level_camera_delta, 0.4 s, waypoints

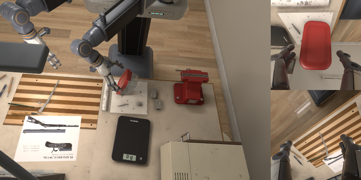R -382 672 477, 1 100 0, 83 -1 -56, 126, tips 0 -75 146, 12 74 147, -12 74 147. L -25 709 400, 59 80 -5, 10 -1 99, 115, tips 0 67 146, 12 -66 147, -12 -65 147. Camera 851, 7 90 43, 100 -7 0

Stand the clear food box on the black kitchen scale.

R500500500 L522530499500503500494t500496501i500505501m500505500
